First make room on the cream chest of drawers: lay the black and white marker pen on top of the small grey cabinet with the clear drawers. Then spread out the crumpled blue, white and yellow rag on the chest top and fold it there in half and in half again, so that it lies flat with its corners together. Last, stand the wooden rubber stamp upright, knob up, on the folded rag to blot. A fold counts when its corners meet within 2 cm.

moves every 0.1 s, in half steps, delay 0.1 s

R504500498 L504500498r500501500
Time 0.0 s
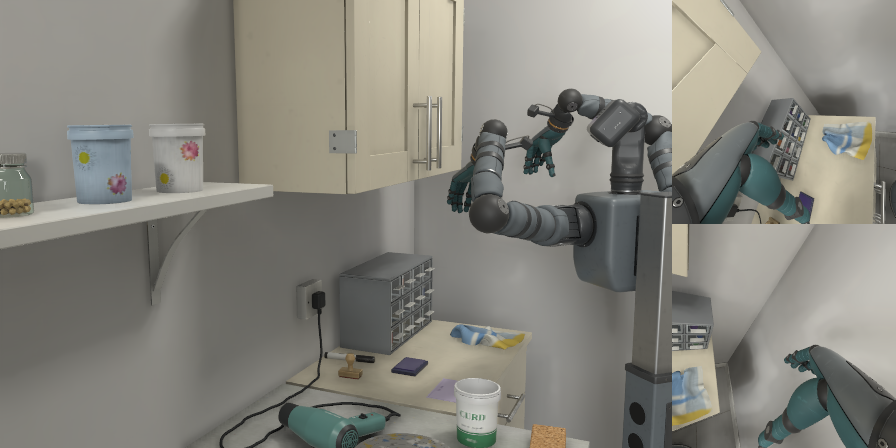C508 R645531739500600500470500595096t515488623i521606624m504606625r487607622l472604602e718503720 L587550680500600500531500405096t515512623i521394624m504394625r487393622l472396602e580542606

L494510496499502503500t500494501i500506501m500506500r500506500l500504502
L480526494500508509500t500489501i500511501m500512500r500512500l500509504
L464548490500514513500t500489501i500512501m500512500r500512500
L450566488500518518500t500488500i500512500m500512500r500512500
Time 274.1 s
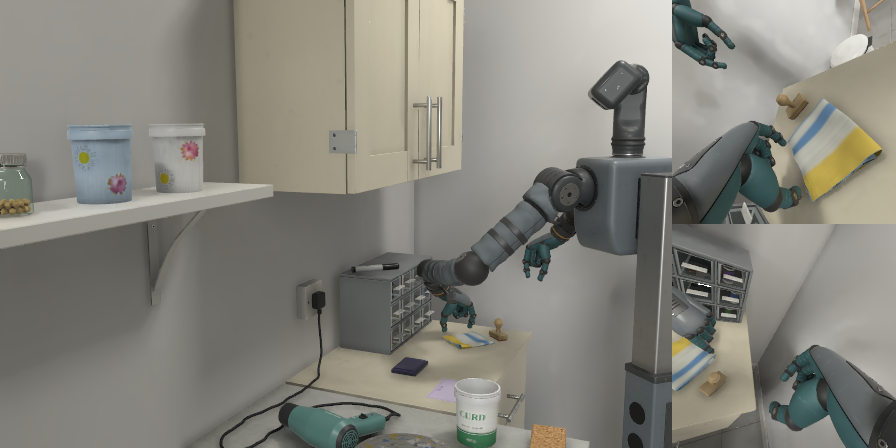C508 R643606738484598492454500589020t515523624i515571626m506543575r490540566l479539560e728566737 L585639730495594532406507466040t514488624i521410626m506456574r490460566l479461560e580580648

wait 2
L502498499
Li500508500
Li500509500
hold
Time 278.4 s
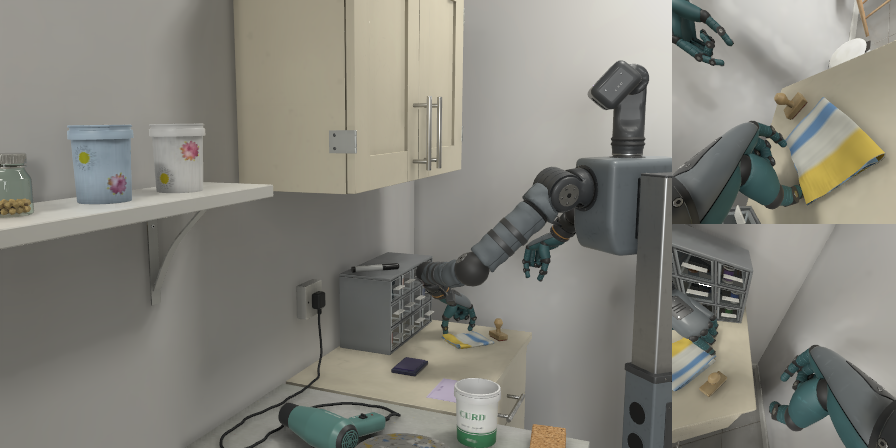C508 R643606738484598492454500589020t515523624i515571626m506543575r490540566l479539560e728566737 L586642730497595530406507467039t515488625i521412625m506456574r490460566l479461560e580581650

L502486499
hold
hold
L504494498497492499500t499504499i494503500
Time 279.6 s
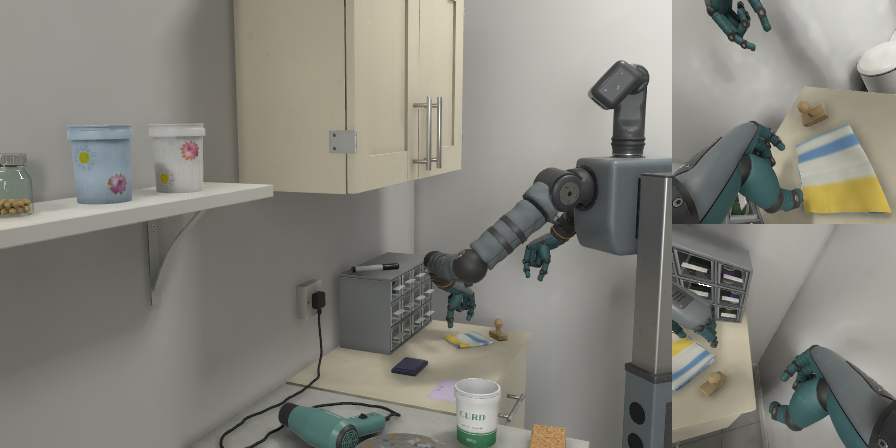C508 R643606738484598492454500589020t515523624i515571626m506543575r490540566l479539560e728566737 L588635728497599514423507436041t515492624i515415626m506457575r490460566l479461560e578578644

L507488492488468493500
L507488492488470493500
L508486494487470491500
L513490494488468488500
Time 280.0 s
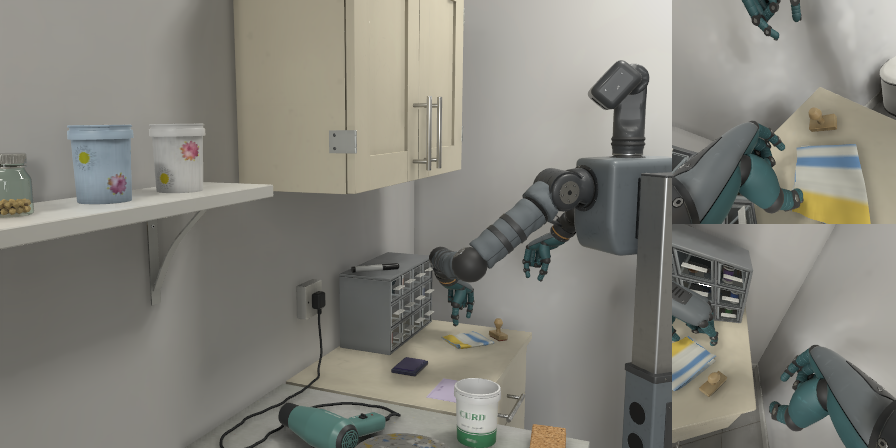C508 R643606738484598492454500589020t515523624i515571626m506543575r490540566l479539560e728566737 L589633726501600504441504419041t515492624i515415626m506457575r490460566l479461560e577576641

L517494494491468486500
L519496493495470485500
L520498495496470482500
L522500496498470481500
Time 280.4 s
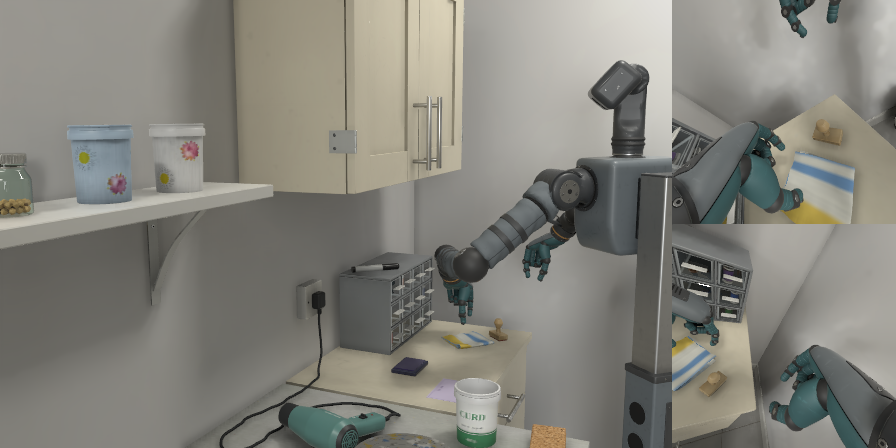C508 R643606738484598492454500589020t515523624i515571626m506543575r490540566l479539560e728566737 L592631725511599498462503408041t515492624i515415626m506457575r490460566l479461560e578576639

L523502498498470483500
L522502496498470483500
L522502496499470480500
L522502496499470480500
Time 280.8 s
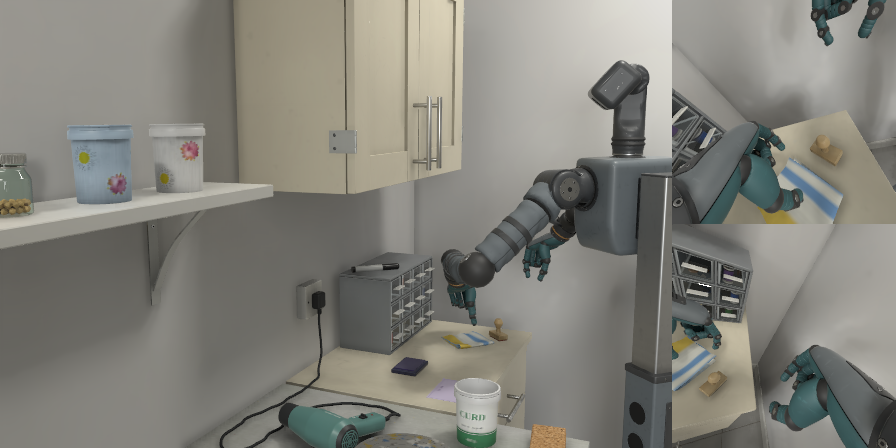C508 R643606738484598492454500589020t515523624i515571626m506543575r490540566l479539560e728566737 L597632724525597500485504401041t515492624i515415626m506457575r490460566l479461560e581579635

L522502496498470483500
L524502495498470483500
L522502496498470483500
L522502496498472483500
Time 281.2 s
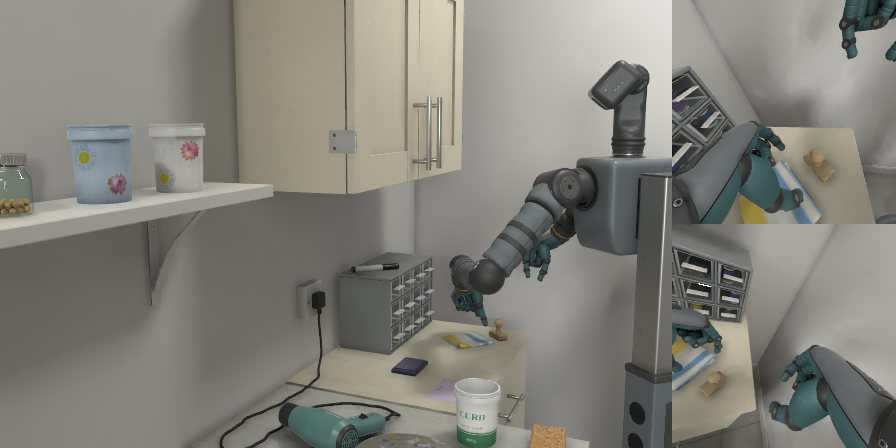C508 R643606738484598492454500589020t515523624i515571626m506543575r490540566l479539560e728566737 L602632724537593507508504400041t515492624i515415626m506457575r490460566l479461560e586582630

L521500497500474482500
L518502496500478487500
L513502496498486492500
L507500497498494496500
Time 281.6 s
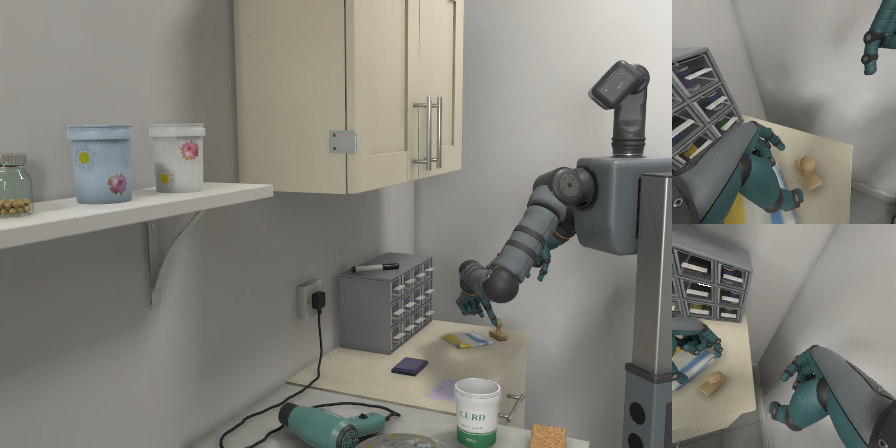C508 R643606738484598492454500589020t515523624i515571626m506543575r490540566l479539560e728566737 L607632723547587514528501404041t515492624i515415626m506457575r490460566l479461560e592586626

hold
hold
L511512504
L519526507
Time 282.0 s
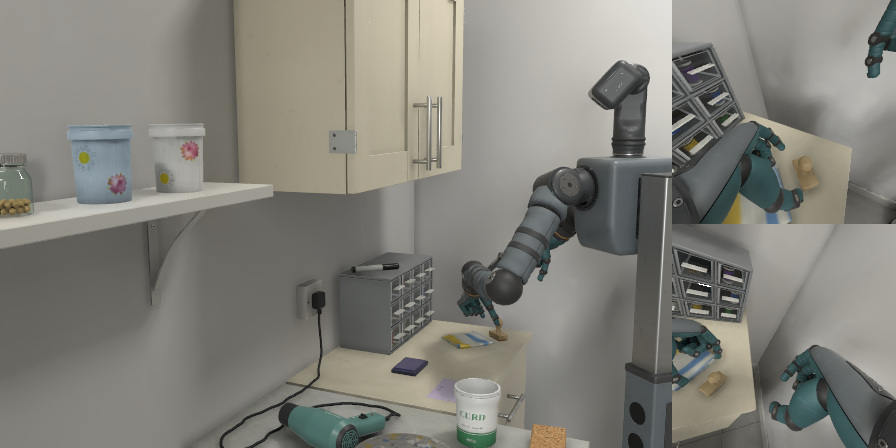C508 R643606738484598492454500589020t515523624i515571626m506543575r490540566l479539560e728566737 L607632723548587515531500405041t515492624i515415626m506457575r490460566l479461560e593586626

L523534507
L523534507
L521530507503498501500
L518524505
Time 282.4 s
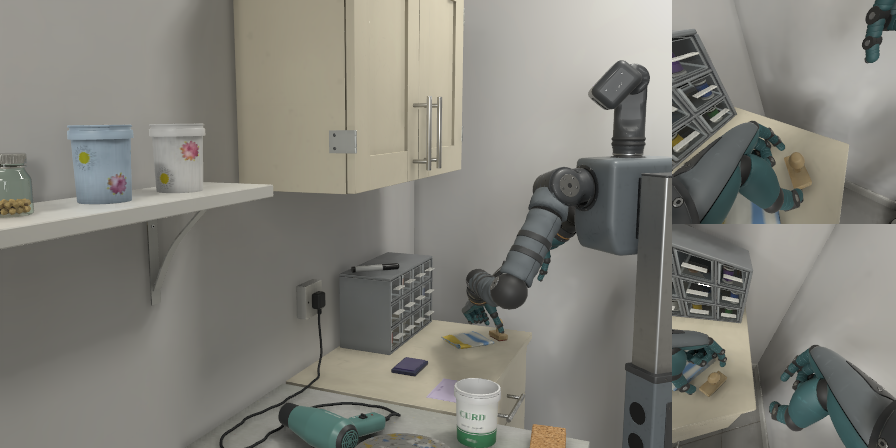C508 R643606738484598492454500589020t515523624i515571626m506543575r490540566l479539560e728566737 L611639725548587515531500405041t515492624i515415626m506457575r490460566l479461560e597590628

L514520502500500500500
L510516502
hold
L502502499
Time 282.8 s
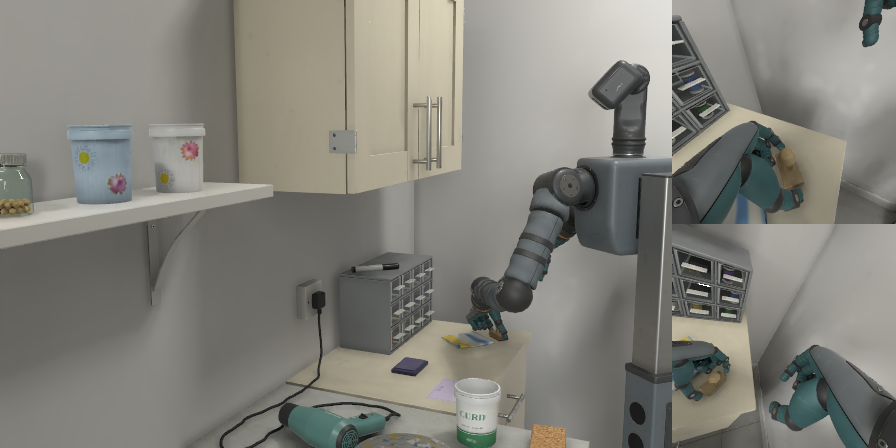C508 R643606738484598492454500589020t515523624i515571626m506543575r490540566l479539560e728566737 L614644726548586516531500405041t515492624i515415626m506457575r490460566l479461560e600592629

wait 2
Lt500497500i500502500
Lt500492500i500508500
Lt500498500i500504500
Lt500494500i500506500m500500499r500500499l500500499
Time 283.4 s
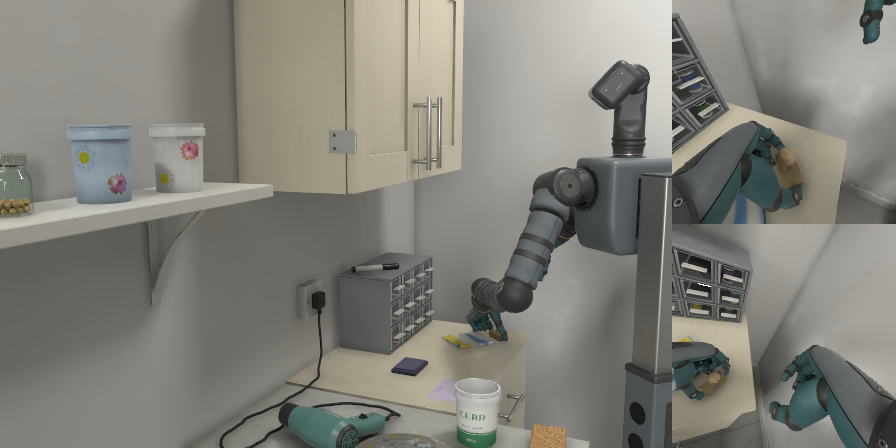C508 R643606738484598492454500589020t515523624i515571626m506543575r490540566l479539560e728566737 L614644726548587516531500405035t515488624i515419626m506457575r490460566l479461560e600592629

Lt501486498i501513498m500500497r500500497l500500498
Lt501477496i502522496l501500497
Lt502477496m500500497r500500497
Lt501476496i502524495m500500497r500500497l501499497
Lm500500497r500500497
Lm500500497r500500497l500500498
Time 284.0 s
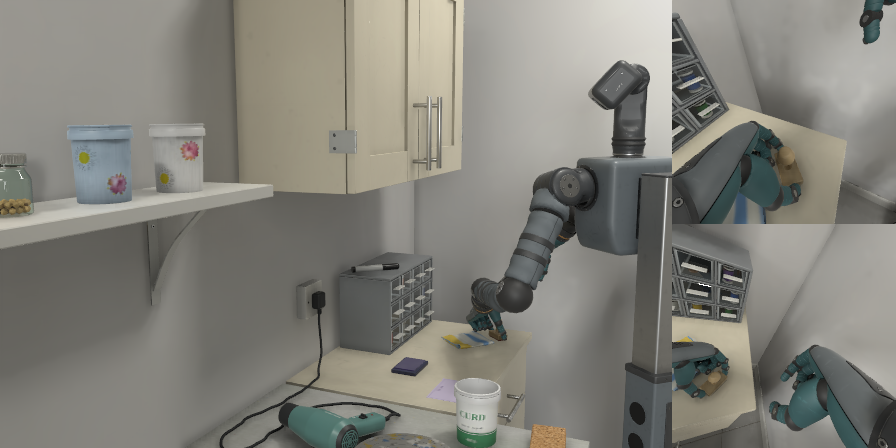C508 R643606738484598492454500589020t515523624i515571626m506543575r490540566l479539560e728566737 L614644726548587516531500405031t515485624i515422625m506456571r490460562l479461556e600592629

Lt502476495m500500497r500500497l500500498
hold
Lm500500497r500499497l500499498
hold
Lm500500497l500499498
L502496499
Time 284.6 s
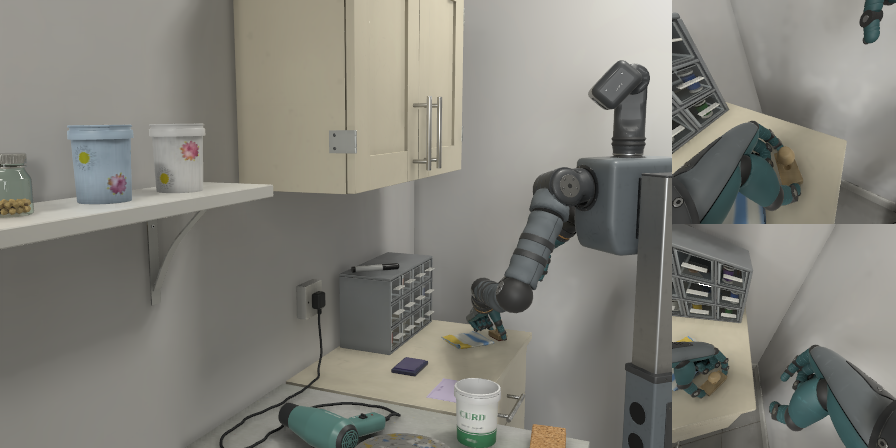C508 R643606738484598492454500589020t515523624i515571626m506543575r490540566l479539560e728566737 L614644726548587516531500405031t515484624i515422625m506456565r490459557l479460552e600592629

L502480499m500499498r499499499l500499499
L499462498
L488458493
L472464487r500498499
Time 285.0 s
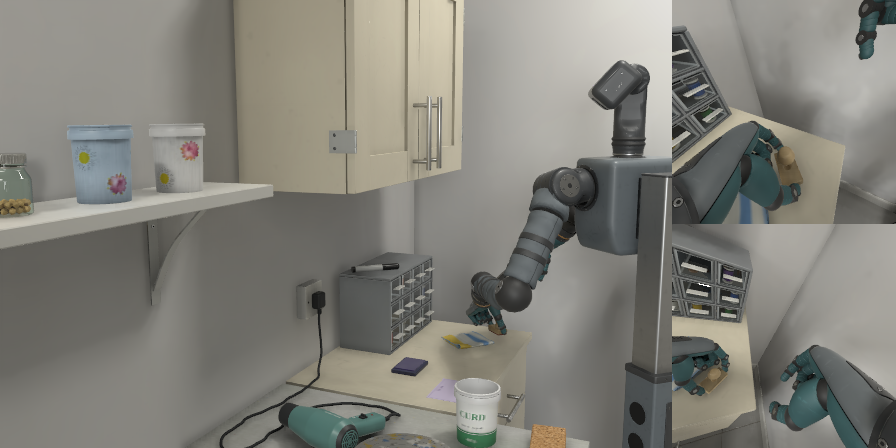C508 R643606738484598492454500589020t515523624i515571626m506543575r490540566l479539560e728566737 L614639726547587516531500405031t515484624i515422625m506455563r490458556l478459551e599591629

L448478480500498500500
L430492474
L423498473500498500500
L428500475500496500500
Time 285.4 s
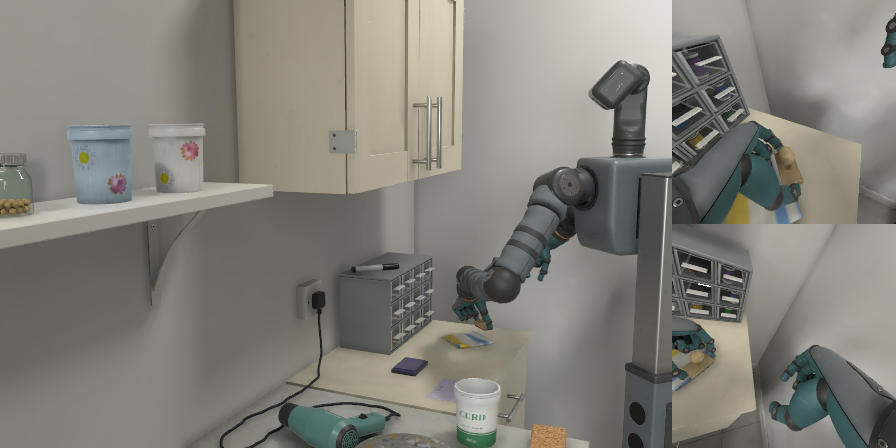C508 R643606738484598492454500589020t515523624i515571626m506543575r490540566l479539560e728566737 L601635722547587516532500405031t515484624i515422625m506455563r490457556l478458551e592585625

L448512480
L467522487
L486526494
L499526498
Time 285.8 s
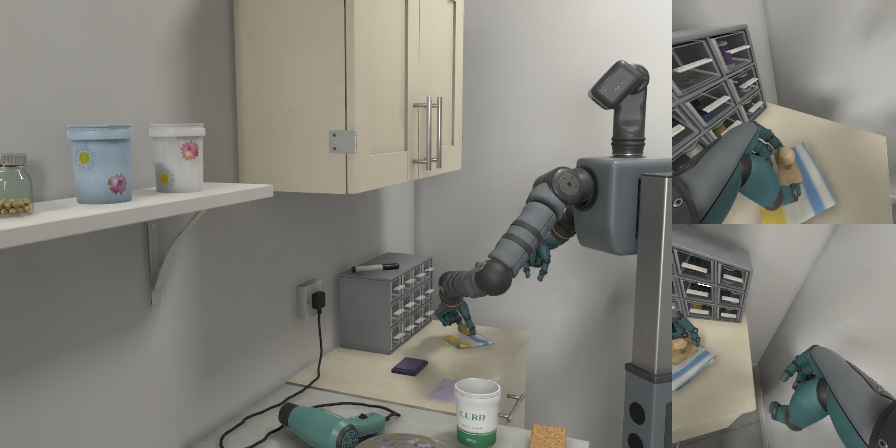C508 R643606738484598492454500589020t515523624i515571626m506543575r490540566l479539560e728566737 L590639719547587517534500406031t515484624i515422625m506455563r490457556l478458551e587580624

L504522498
L502514499
L502506499
hold
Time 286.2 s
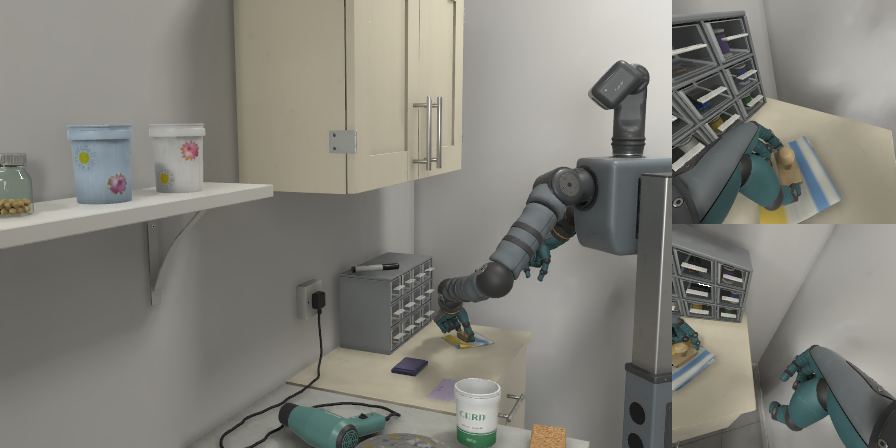C508 R643606738484598492454500589020t515523624i515571626m506543575r490540566l479539560e728566737 L590643719547587517533500406031t515484624i515422625m506455563r490457556l478458551e588582625

hold
Lt501482497i502518497
Lt500494499i501506499
L504500498t500501500i500499500
Lt500501500i500499500
Lt500502500i500498500
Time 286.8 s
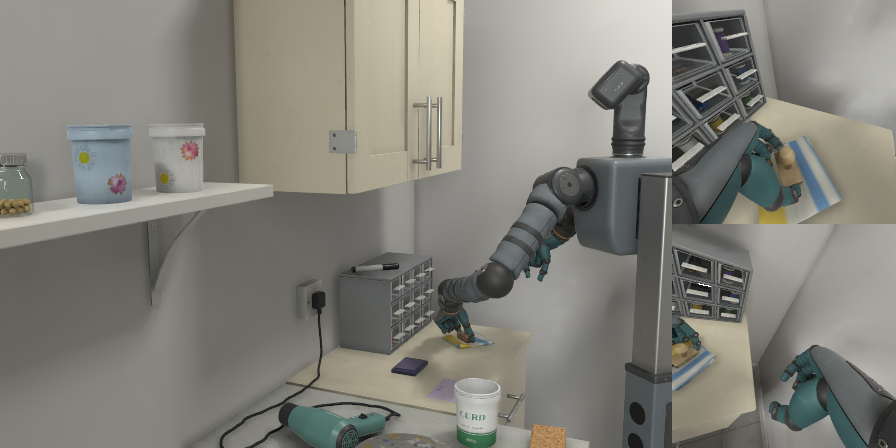C508 R643606738484598492454500589020t515523624i515571626m506543575r490540566l479539560e728566737 L590643719547587517533500406034t515486624i515420625m506455563r490457556l478458551e588582625

Lt500502500i500498500
Lt500503500i500497500
Li500498500m500500501
L502498499i500499500m500501505r500501502l500501501
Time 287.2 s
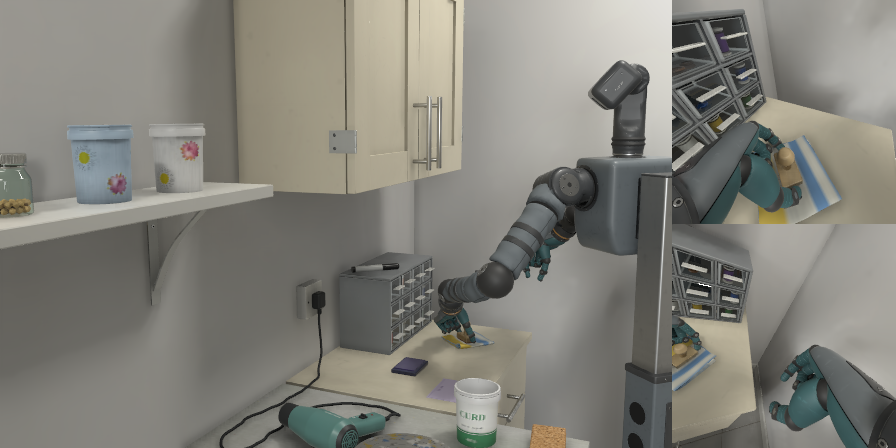C508 R643606738484598492454500589020t515523624i515571626m506543575r490540566l479539560e728566737 L590643719547587517534500406037t515489624i515417625m506455563r490457556l478458551e588582625

Lm500502507r500502506l501502505
Lm500501507r500502504l500502504
Lm500500506r500502506
L501496497m500499504r500501505l501501503
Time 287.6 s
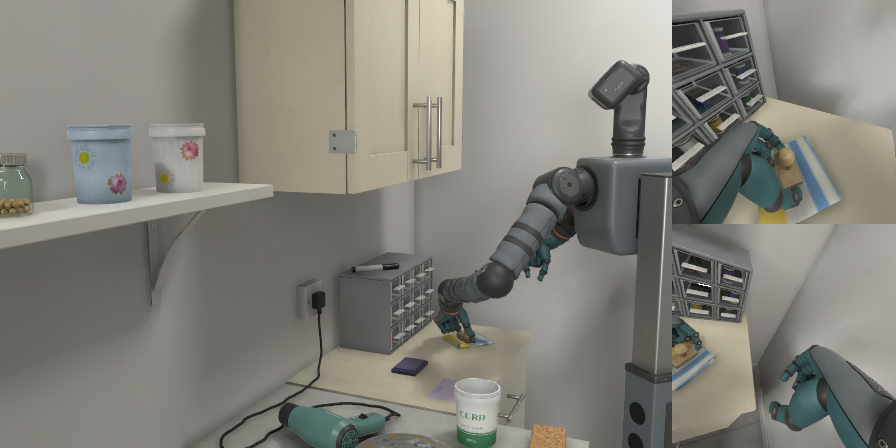C508 R643606738484598492454500589020t515523624i515571626m506543575r490540566l479539560e728566737 L590643719547587517534500406038t515490624i515417625m506457570r490459560l478460555e588582625

L496490497l501501503
L493480495t500499500
L488466493m500500501r500500502l500500502
L482456491r500500501
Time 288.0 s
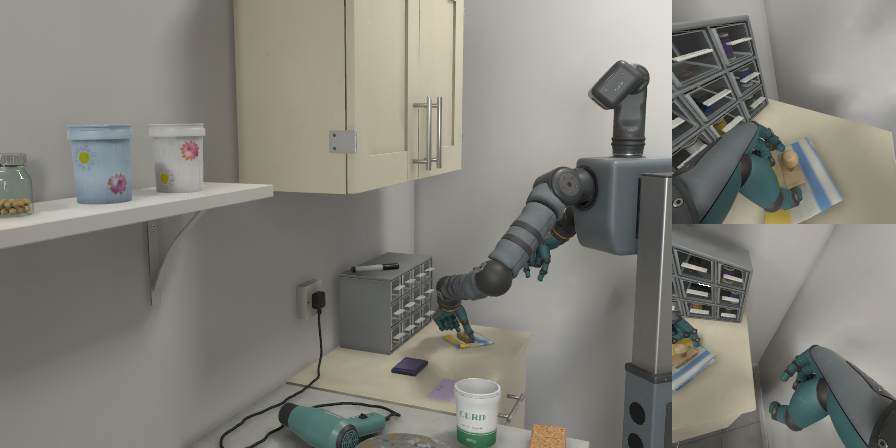C508 R643606738484598492454500589020t515523624i515571626m506543575r490540566l479539560e728566737 L589640718547587517534500406038t515490624i515417625m506456573r490460565l479462558e587581625

L477446484
L474444475
L471450454501502502500
L470462432e508466452
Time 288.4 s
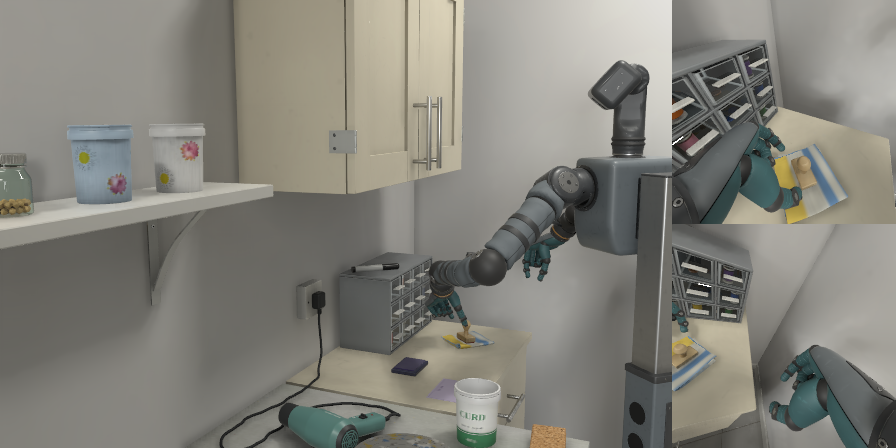C508 R643606738484598492454500589020t515523624i515571626m506543575r490540566l479539560e728566737 L583629714547587517533500406038t515489624i515417625m506456574r490460566l479461559e583574621

L471470416499502503500e524474444
L473474411499504503500
L474478413499504503500
L474480419e538496464
